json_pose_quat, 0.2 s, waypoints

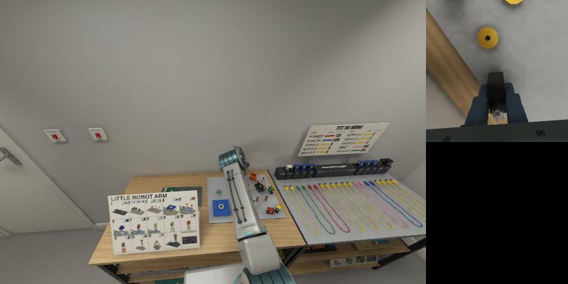R 719 -104 44, 1 0 -100, -87 48 -1, 19. Base. Camera 12 139 858, 81 -10 -57, -12 -99 0
{"arm": {"position": [0.719, -0.104, 0.044], "rotation": [0.002, -0.508, 0.862, -0.002], "gripper": 0.019}, "base": [0.000, 0.000, 0.000]}

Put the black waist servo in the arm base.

{"arm": {"position": [0.705, -0.066, 0.093], "rotation": [-0.001, -0.673, 0.739, 0.002], "gripper": 0.000}, "base": [0.000, 0.000, -0.001]}
